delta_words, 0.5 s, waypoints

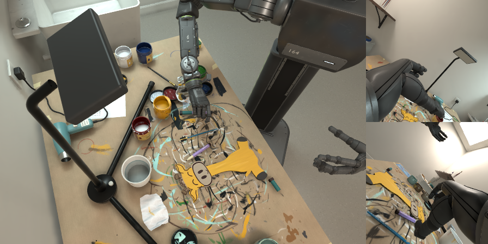R 110 814 477, 6 81 -58, 32 -57 -76, 36, tips 13 4 98, 13 70 95, 5 37 63, -8 34 56, -18 32 50. L 358 521 247, -83 9 56, 56 11 82, 81, tips 13 10 103, 18 -89 104, 3 -89 105, -11 -90 102, -24 -88 86. Camera 917, 4 87 49, 100 -4 0

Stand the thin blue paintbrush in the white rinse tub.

R right 3 down 41 near 6 tipaway 11 tipleft 1 close 24t502519492i502486496m500500500r500500500l500500501 L right 0 tipaway 0
